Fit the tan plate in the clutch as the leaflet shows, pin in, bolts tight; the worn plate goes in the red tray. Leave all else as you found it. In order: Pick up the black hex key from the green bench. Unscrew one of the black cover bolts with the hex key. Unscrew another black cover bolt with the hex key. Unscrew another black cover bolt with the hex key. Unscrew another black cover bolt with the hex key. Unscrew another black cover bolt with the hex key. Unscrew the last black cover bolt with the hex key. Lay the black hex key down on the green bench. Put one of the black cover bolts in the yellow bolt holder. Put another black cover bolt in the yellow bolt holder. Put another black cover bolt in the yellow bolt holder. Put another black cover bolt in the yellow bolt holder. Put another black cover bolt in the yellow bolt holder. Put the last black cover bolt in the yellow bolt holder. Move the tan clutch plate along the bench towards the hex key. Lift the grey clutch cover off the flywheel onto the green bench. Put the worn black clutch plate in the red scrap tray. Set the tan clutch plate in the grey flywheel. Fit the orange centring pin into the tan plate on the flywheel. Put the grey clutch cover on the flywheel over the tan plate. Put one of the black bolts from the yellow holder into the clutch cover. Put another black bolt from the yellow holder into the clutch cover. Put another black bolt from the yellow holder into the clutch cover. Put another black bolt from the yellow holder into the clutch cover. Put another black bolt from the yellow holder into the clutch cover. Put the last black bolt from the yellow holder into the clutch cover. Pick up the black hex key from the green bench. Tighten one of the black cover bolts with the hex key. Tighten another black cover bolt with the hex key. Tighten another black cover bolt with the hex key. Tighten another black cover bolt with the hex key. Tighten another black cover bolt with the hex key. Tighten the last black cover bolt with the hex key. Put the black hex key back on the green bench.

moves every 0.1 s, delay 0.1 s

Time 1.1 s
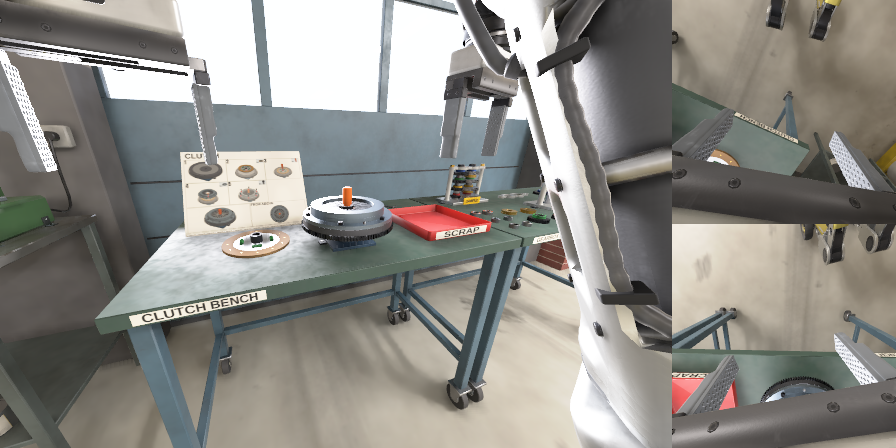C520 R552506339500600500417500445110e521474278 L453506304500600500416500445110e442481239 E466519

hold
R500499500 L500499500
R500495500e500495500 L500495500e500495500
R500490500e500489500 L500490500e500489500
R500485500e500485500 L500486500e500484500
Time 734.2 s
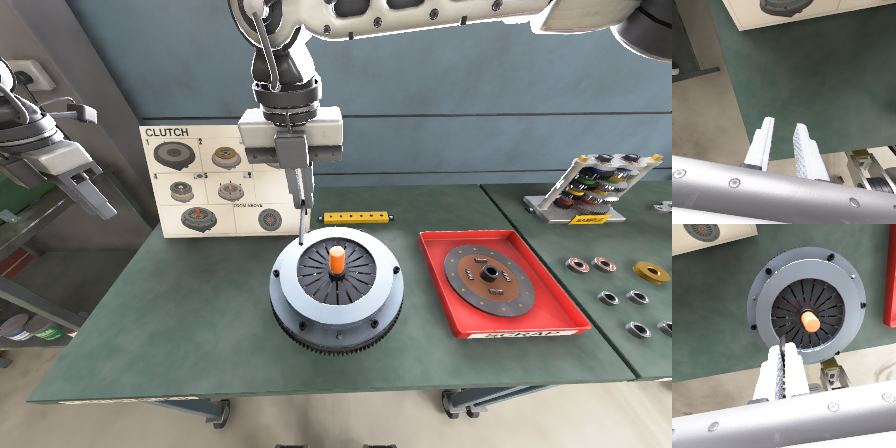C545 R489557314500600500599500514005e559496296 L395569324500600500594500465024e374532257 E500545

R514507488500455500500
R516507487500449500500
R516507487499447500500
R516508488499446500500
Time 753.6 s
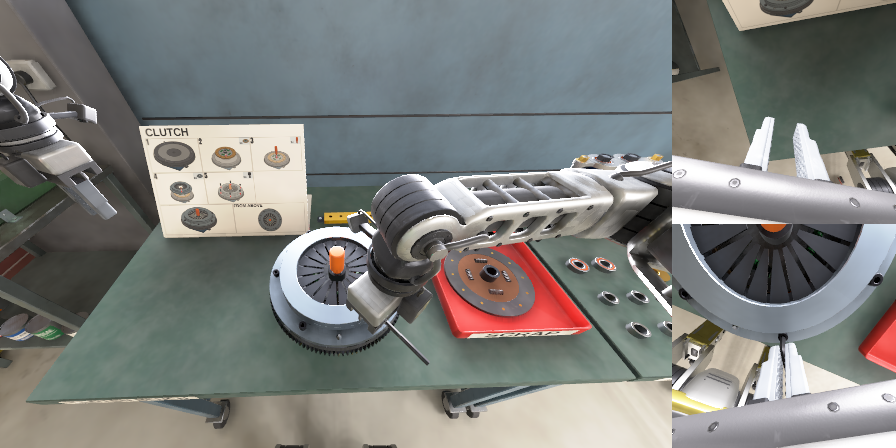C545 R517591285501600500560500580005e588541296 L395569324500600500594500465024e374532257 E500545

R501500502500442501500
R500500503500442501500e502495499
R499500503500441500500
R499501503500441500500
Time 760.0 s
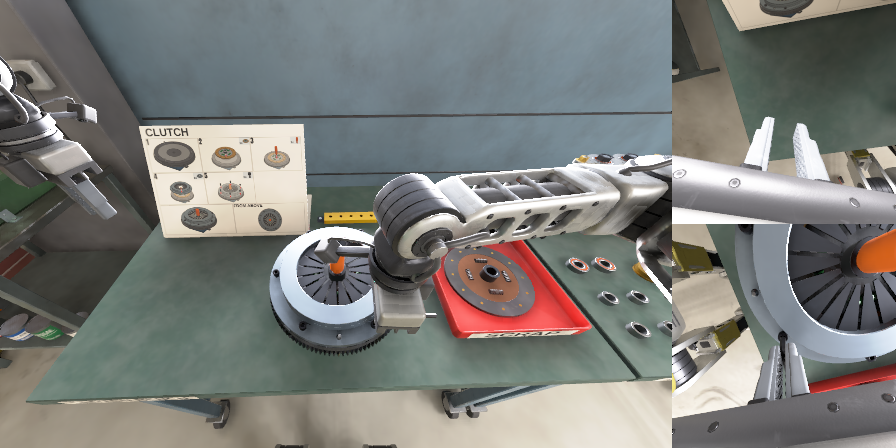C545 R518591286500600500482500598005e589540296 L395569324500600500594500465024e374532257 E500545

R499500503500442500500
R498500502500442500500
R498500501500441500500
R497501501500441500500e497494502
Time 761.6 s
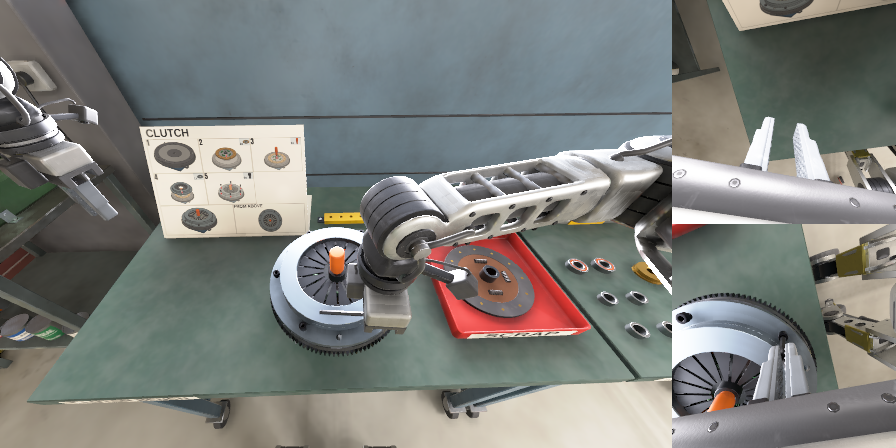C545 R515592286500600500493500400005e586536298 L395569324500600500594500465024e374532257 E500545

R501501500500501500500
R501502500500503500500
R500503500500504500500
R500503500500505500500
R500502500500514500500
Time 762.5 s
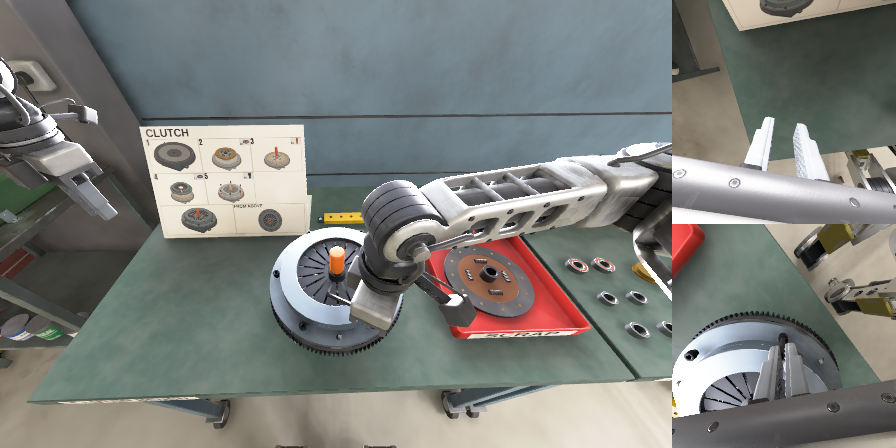C545 R515593287500600500437500423005e587538297 L395569324500600500594500465024e374532257 E500545

R502500501500558500500
R503500501500558500500e502500499
R503500500500558500500
R503500499500558500500
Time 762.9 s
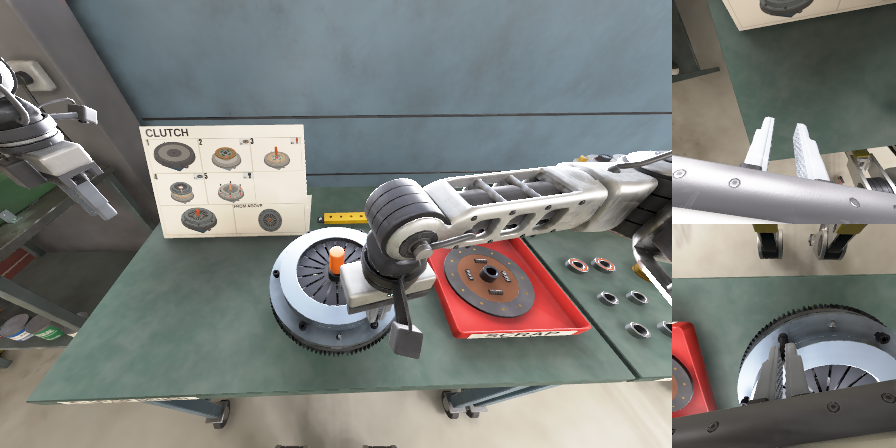C545 R516593287500600500401500488005e587538297 L395569324500600500594500465024e374532257 E500545

R502500499500558500500
R502500498500558500500
R502500498500558500500
R501500497500558500500
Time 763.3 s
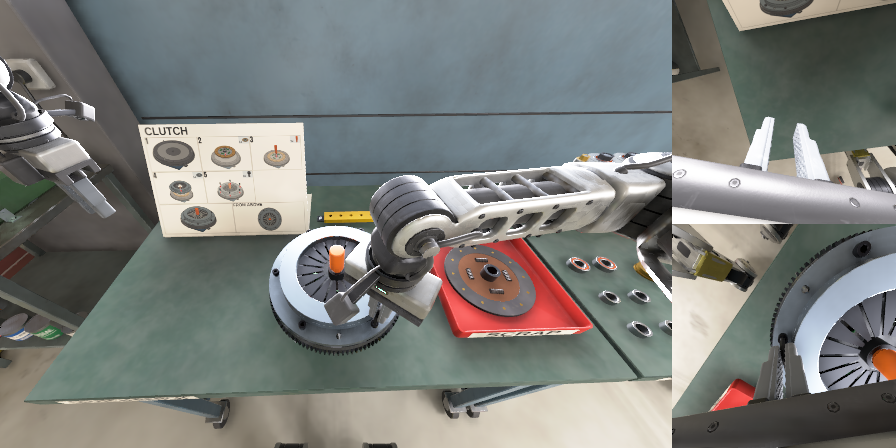C545 R517592287500600500435500576005e589540296 L395568324500600500594500465024e374532257 E500545

R501500497499558500500
R500500497499557500500
R499500497500558500500
R499500497500558500500
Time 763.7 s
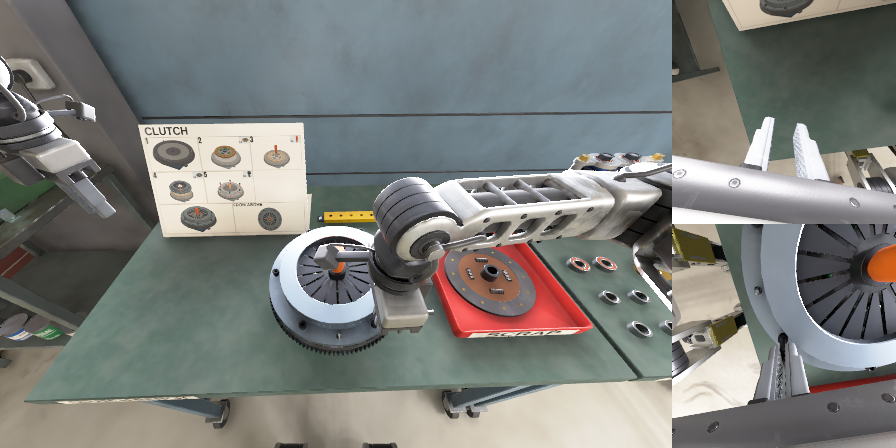C545 R518592286500600500517500599005e589543295 L395568324500600500594500465024e374532257 E500545

R498500497500558500500
R498500498500558500500
R497500498500558500500
R497500499500558500500
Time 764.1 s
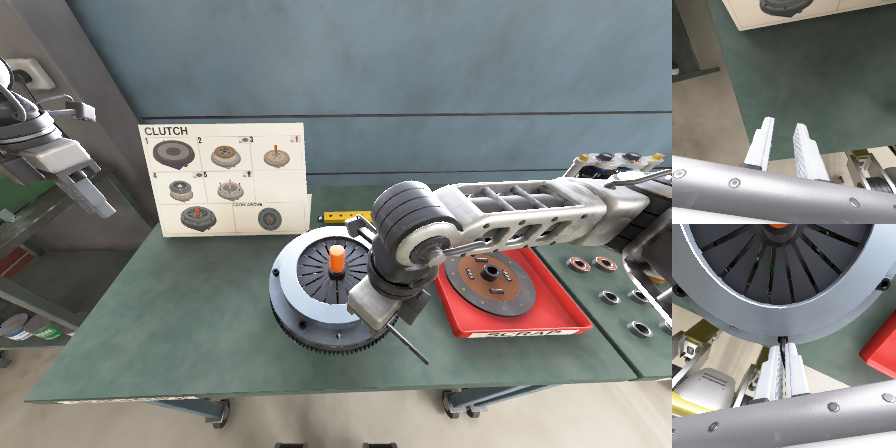C545 R517592285500600500581500559005e588545295 L395568324500600500594500465024e374532257 E500545

R497500500500558500500
R497500500500558500500
R497500501500558500500
R497499501500548501500
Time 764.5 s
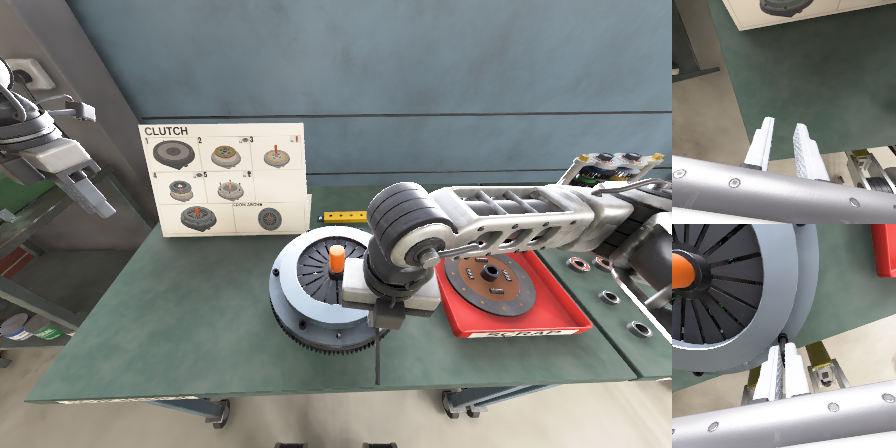C545 R516592285500600500594500465005e586549295 L395568324500600500594500465024e374532257 E500545

R499497501500525501500e500498499
R499495500500506500500
R500494500500498500500e500489502
R501496499500483500500e502484503
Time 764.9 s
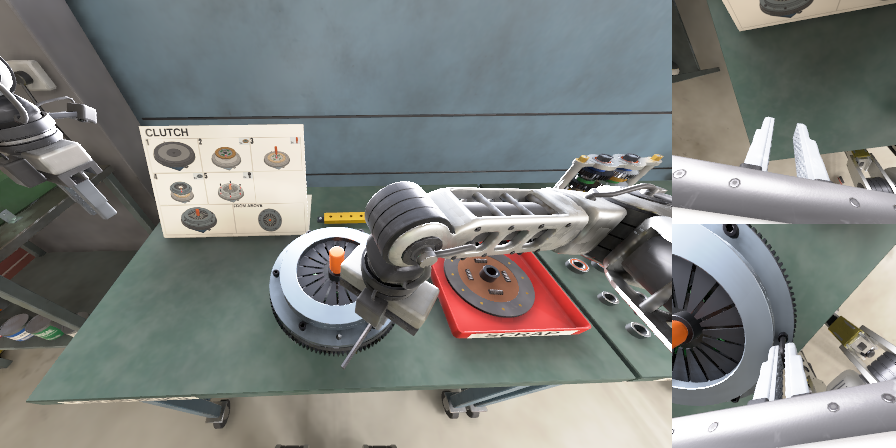C545 R515592285500600500578500437005e586548296 L395569324500600500594500465024e374532257 E500545

R502498499500460500500e504486502
R503500499500446500500
R503500499500442500500
R503500500500442500500
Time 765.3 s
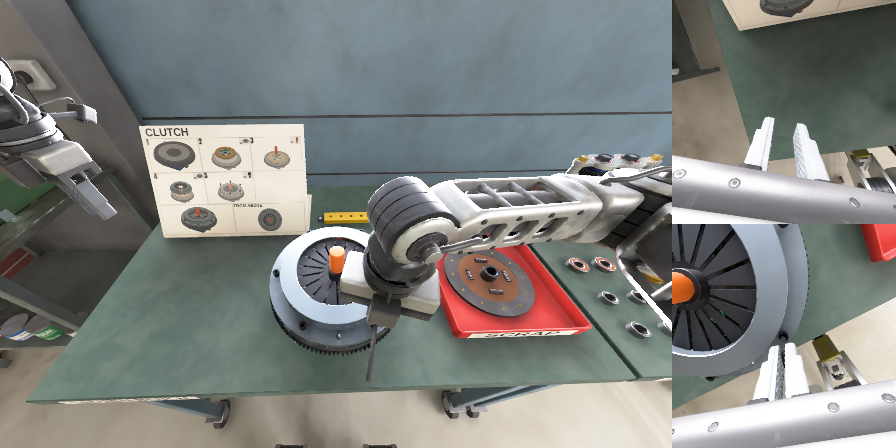C545 R516591284500600500600500494005e587544296 L395569324500600500594500465024e374532257 E500545

R503500501500442500500
R502501502500441500500
R502501502500441500500
R502500502500442500500e503492500
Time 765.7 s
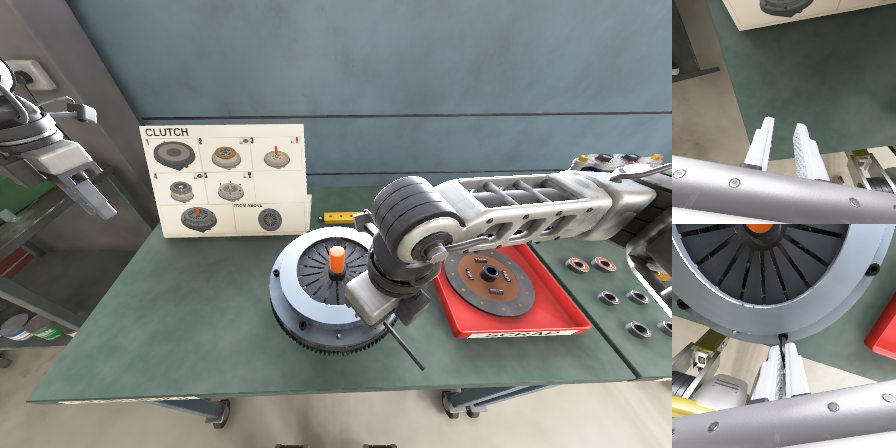C545 R517591285500600500576500565005e588543296 L395569324500600500594500465024e374532257 E500545

R501500503500442500500
R500500503500441500500
R500500503500441500500
R500500503500442500500
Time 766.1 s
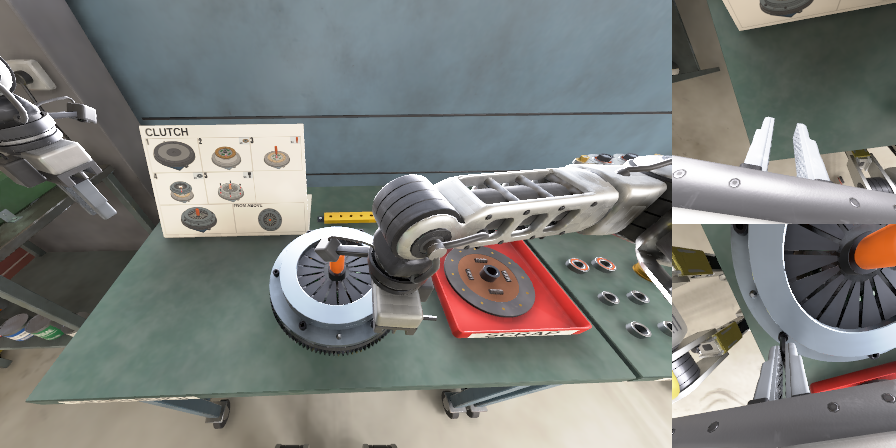C545 R518591286500600500497500600005e589540296 L395569324500600500594500465024e374532257 E500545

R499500502500442500500
R498500502500441500500
R497500502500441500500
R497501501500442500500e497493502
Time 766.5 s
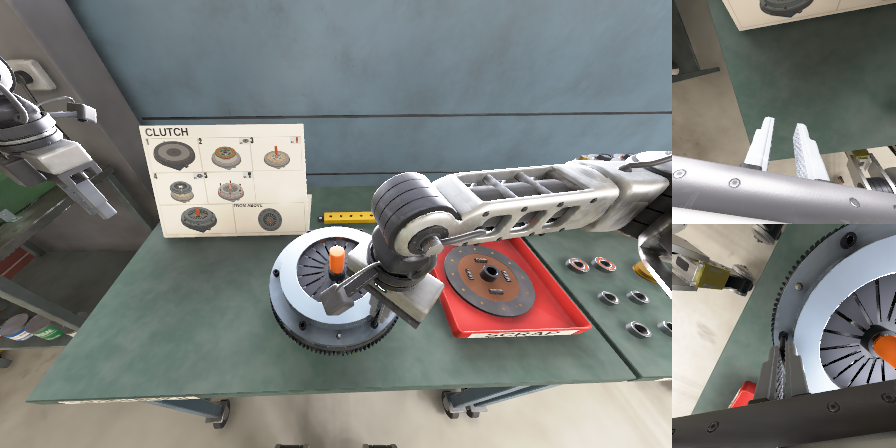C545 R517591287500600500415500552005e588539296 L395569324500600500594500465024e374532257 E500545

R497501500500442500500
R497500500500442500500
R497500499500441500500
R498500499500441500500
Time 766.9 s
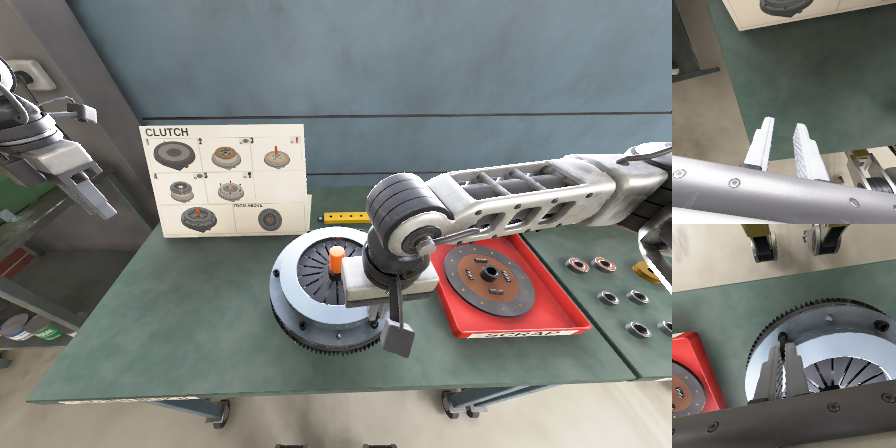C545 R516592287500600500405500468005e587537297 L395569324500600500594500465024e374532257 E500545

R498500498500442500500
R498500498500442500500
R499500497500441500500
R500500498500457500500
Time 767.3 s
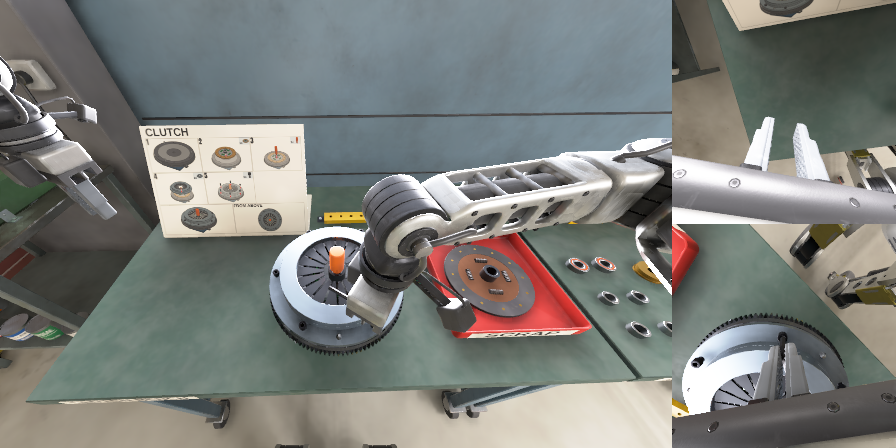C545 R515592286500600500465500406005e586536298 L395569324500600500594500465024e374532257 E500545

R500500499500481500500
hold
hold
hold
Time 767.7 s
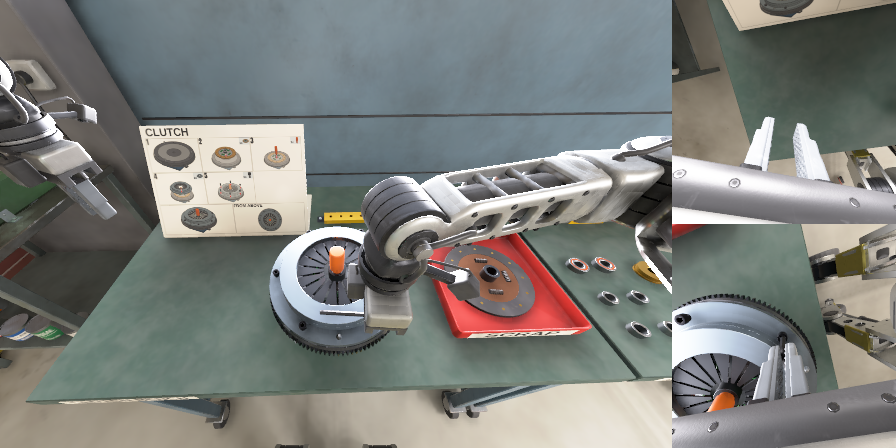C545 R515592286500600500493500400005e586536298 L395569324500600500594500465024e374532257 E500545

R500502501500502500500
R500503501500504500500
R500503500500505500500
R500503500500510500500
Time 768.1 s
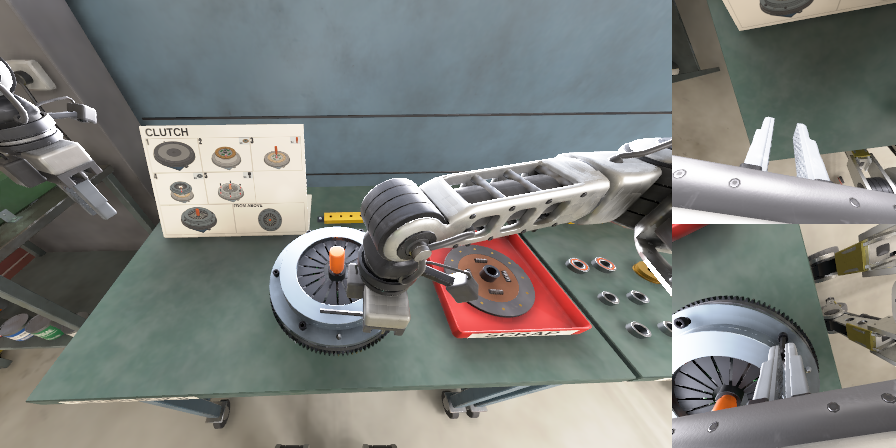C545 R515593286500600500488500401005e586536298 L395569324500600500594500465024e374532257 E500545

R500502501500530500500e501499500
R501500502500549500500
R501500502500556500500
R502500502500557500500
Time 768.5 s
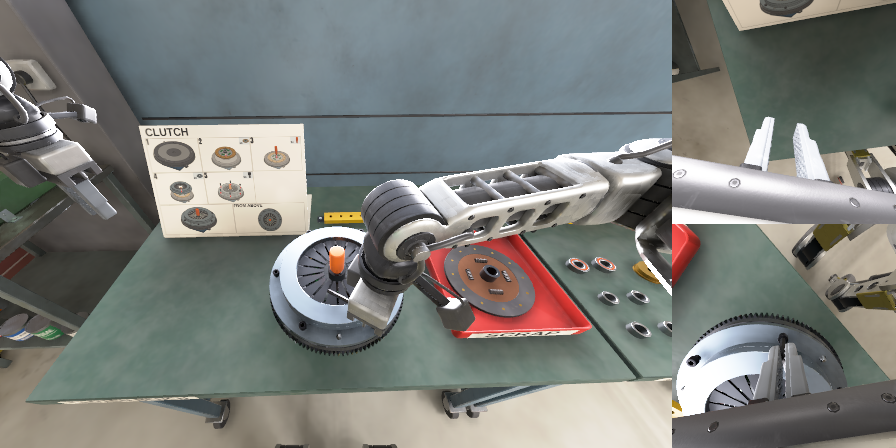C545 R515593287500600500432500427005e586537297 L395569324500600500594500465024e374532257 E500545

R502500501500558500500
R502500501500558500500
R502500500500558500500
R503500499500558500500
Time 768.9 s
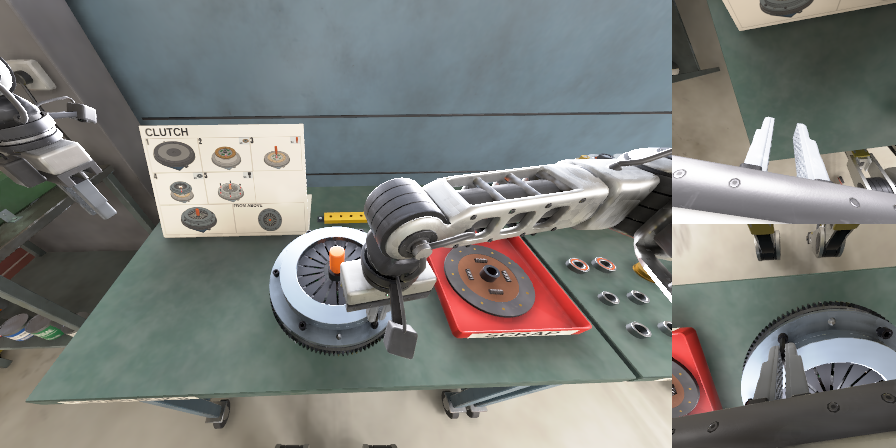C545 R516593287501600500400501494005e587538297 L395569324500600500594500465024e374532257 E500545

R502500499500558500500
R502500498500558500500
R502500498500558501500
R501500497500558501500
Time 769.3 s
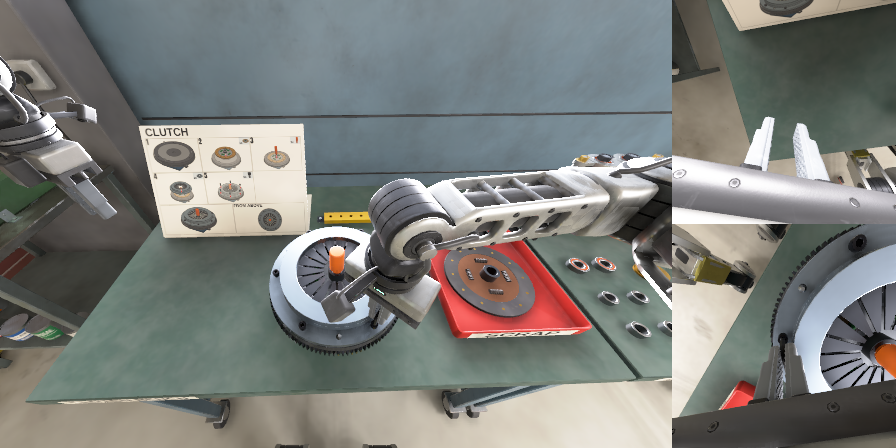C545 R517593287501600500432500573005e588541296 L395569324500600500594500465024e374532257 E500545

R500500497500558500500
R500500497500558500500e499501500
R499500497499558500500
R499500497499558500500
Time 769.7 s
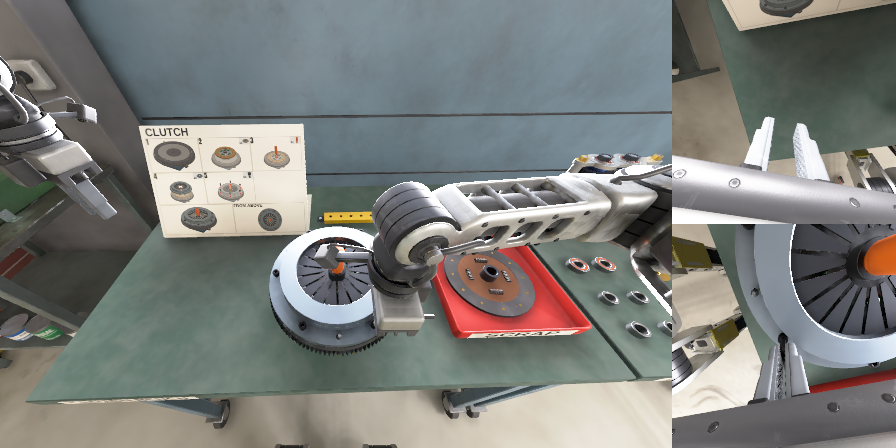C545 R518593286500600500523500597005e589543295 L395569324500600500594500465024e374532257 E500545

R498500497500558500500
R498500497500557500500
R497500498500557500500
R497500499500558500500
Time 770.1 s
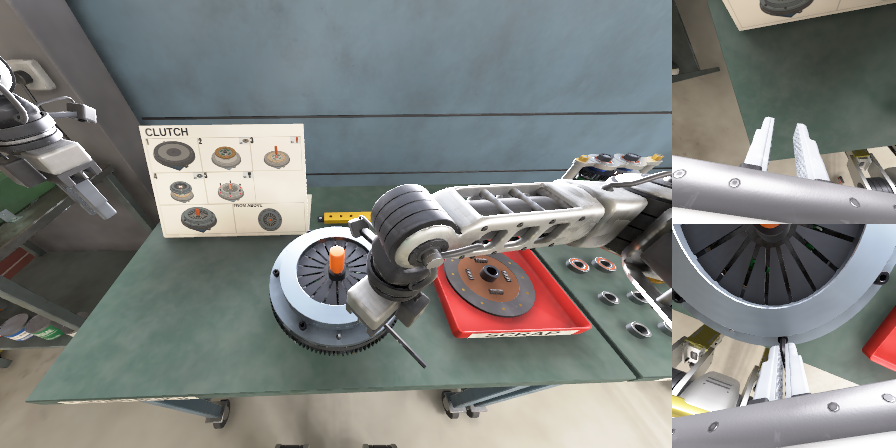C545 R517593285500600500589500545005e588546295 L395569324500600500594500465024e374532257 E500545

R497500499500558500500
R497500500500558500500
R497500501500558500500
R497500501500553501500
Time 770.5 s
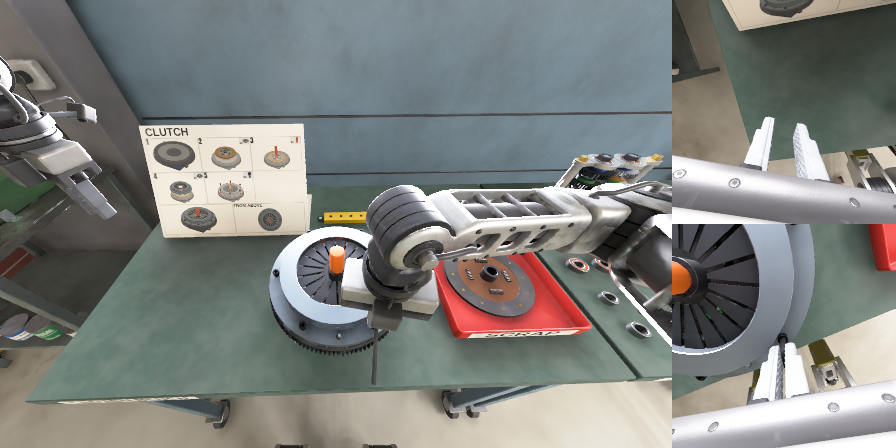C545 R516593285500600500592500460005e586550295 L395569324500600500594500465024e374532257 E500545

R498498501500530501500e499499500
R499495500
R499494500500499500500
R500495499500487500500e501486503
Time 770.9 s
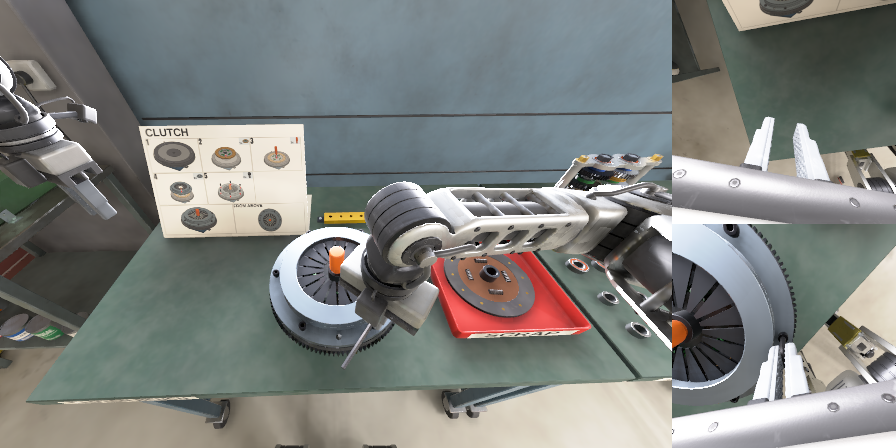C545 R515592285499600500578500438005e586549295 L395569324500600500594500465024e374532257 E500545

R502498499500465500500e503484502
R503500499500448500500
R503500499500442500500
R503500500500442500500
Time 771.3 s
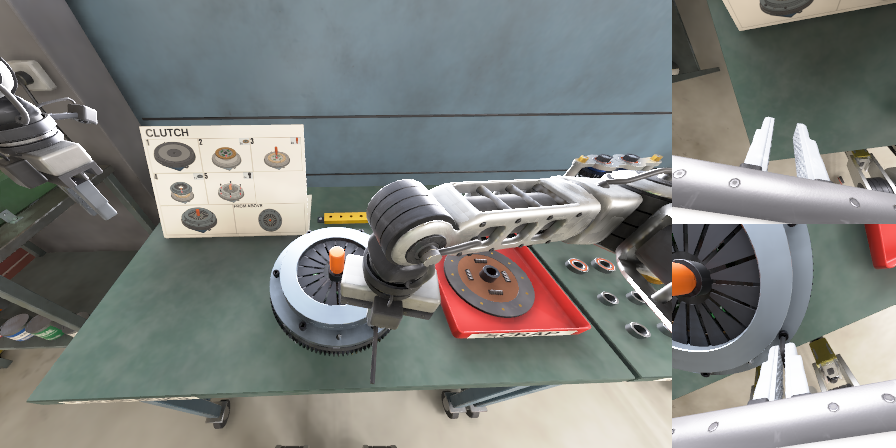C545 R516592284500600500600500501005e587544296 L395569324500600500594500465024e374532257 E500545

R503500501500442500500
R503500502500441500500
R503500502500441500500
R502501502500442500500e503493500
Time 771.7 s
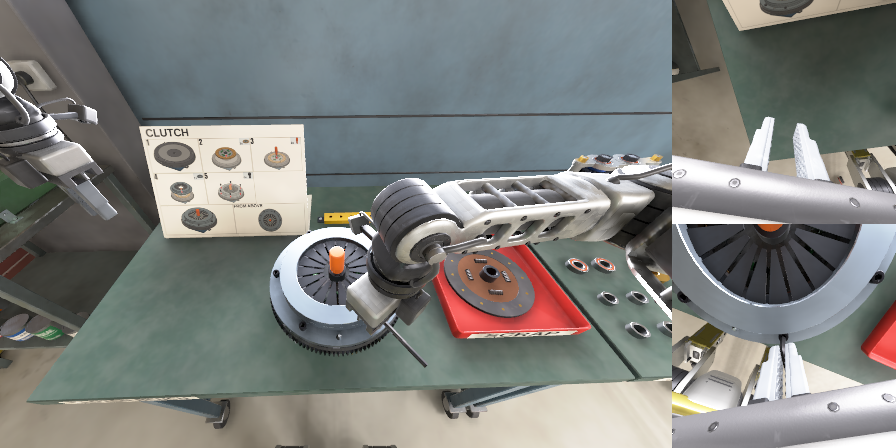C545 R517592285500600500571500571005e588543296 L395569324500600500594500465024e374532257 E500545

R501501503500442500500
R500500503500442500500
R500500503500441500500
R499500503500441500500
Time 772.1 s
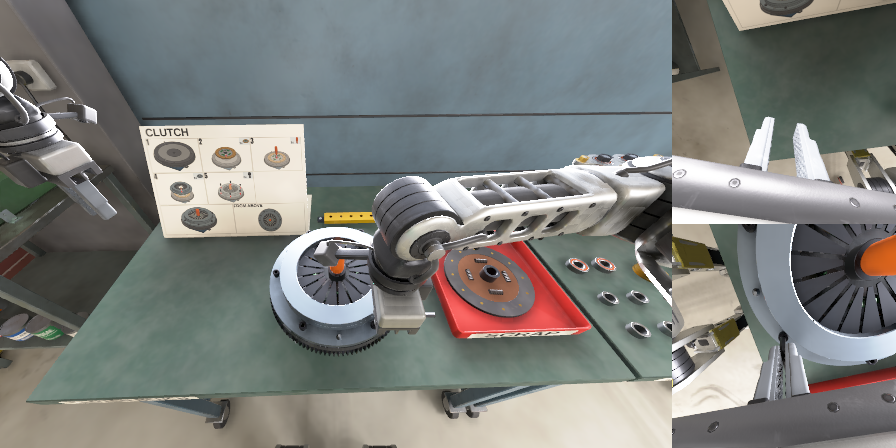C545 R518592286501600500479500598005e589540296 L395569324500600500594500465024e374532257 E500545

R499500503500442500500
R498500502500442500500
R498500501500441500500
R497500501500441500500e498493502
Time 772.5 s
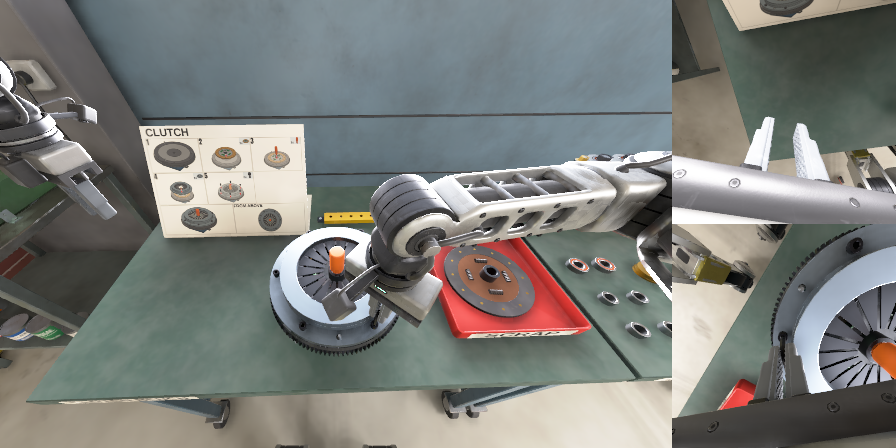C545 R517592287500600500411500546005e588539296 L395569324500600500594500465024e374532257 E500545

R497500501500442500500
R497500500500442500500
R498501499499441500500
R498501499500441500500
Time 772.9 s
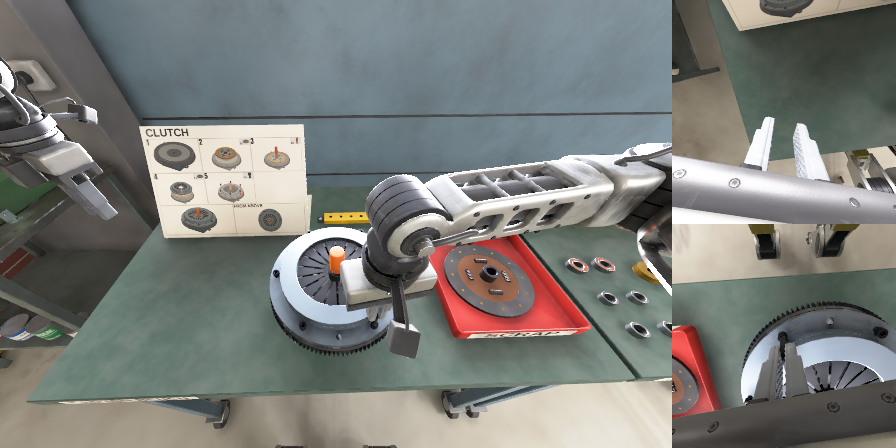C545 R516592287500600500408500460005e587537297 L395569324500600500594500465024e374532257 E500545

R498500498500442500500
R498500498500442500500
R498500498500441500500
R499500498500452500500
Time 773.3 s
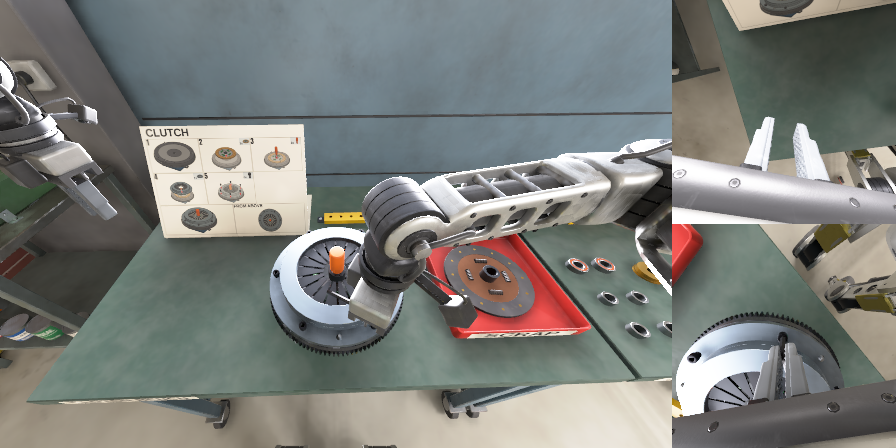C545 R515592286500600500472500404005e586536298 L395569324500600500594500465024e374532257 E500545

R500500498500476500500
hold
hold
hold
R500501501500502500500
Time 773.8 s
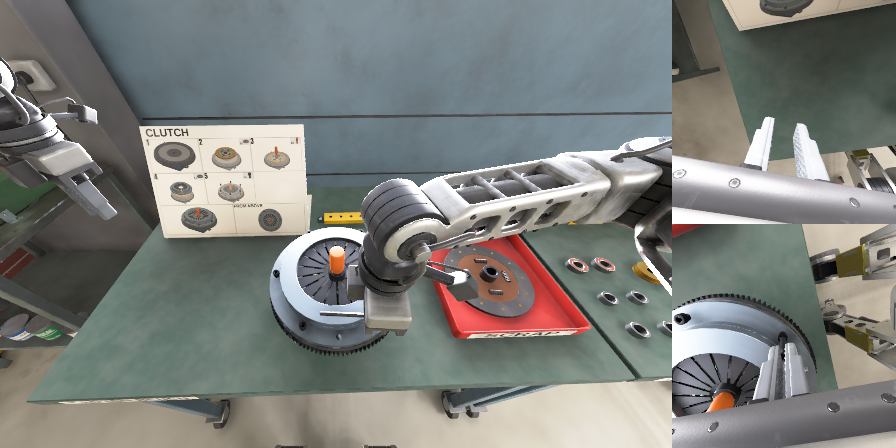C545 R515592286500600500493500400005e586536298 L395569324500600500594500465024e374532257 E500545

R500503501500503500500
R500503500500505500500
R500503500500508500500
R500502501500525500500e501499500
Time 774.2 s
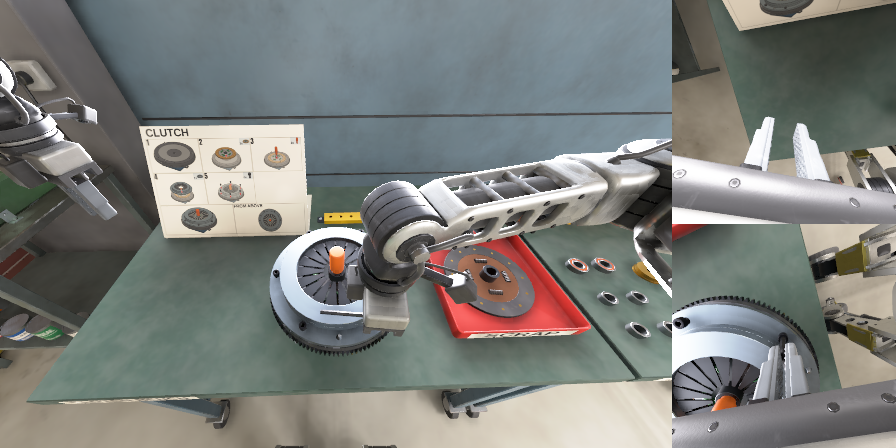C545 R515593286500600500487500401005e586537298 L395569324500600500594500465024e374532257 E500545

R501501502500544500500
R501500502500553500500
R502500502500555500500
R502500501500556500500
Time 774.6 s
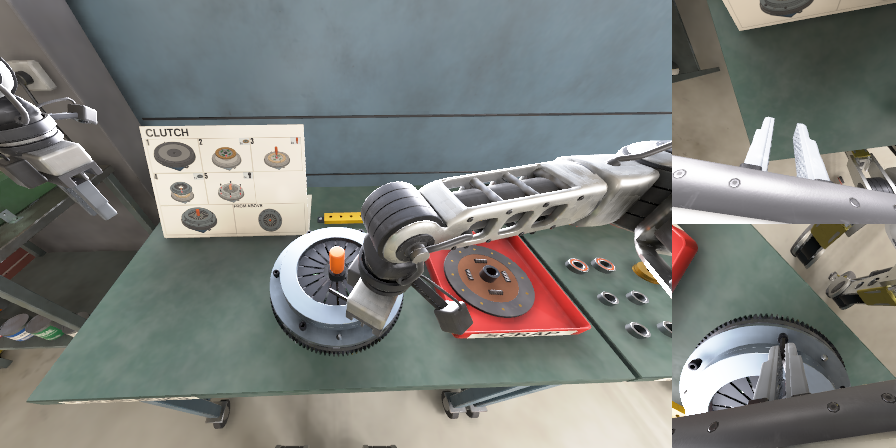C545 R515594287500600500430500429005e586538297 L395569324500600500594500465024e374532257 E500545

R502500501500556500500
R502500500500555500500
R502500500500555500500
R502500499500556500500
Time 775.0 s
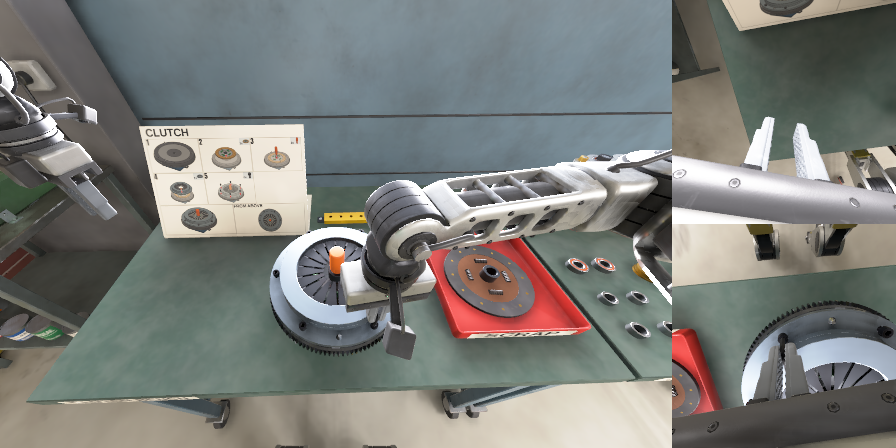C545 R516594287501600500400501505005e587540296 L395569324500600500594500465024e374532257 E500545

R502500499500556500500
R502500498500556501500e504501498
R502500498500556501500
R501500497500556500500
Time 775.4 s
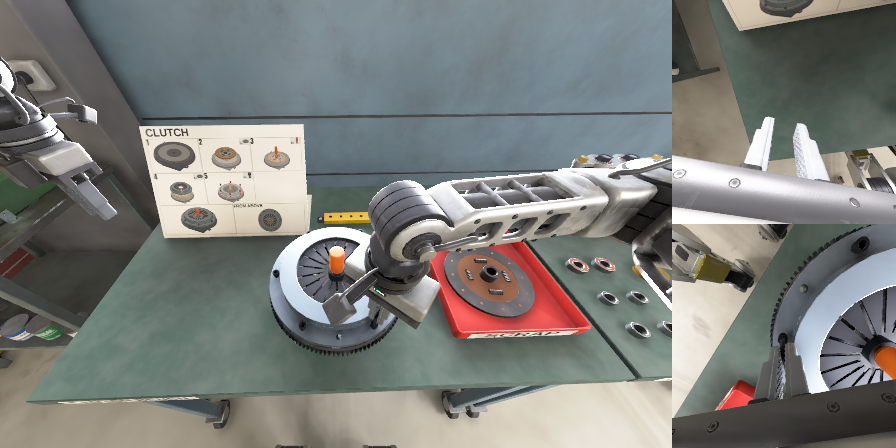C545 R517593287500600500438500578005e589541296 L395569324500600500594500465024e374532257 E500545

R500500497500556500500
R500500497500555500500
R499500497499555500500
R499500497499556500500
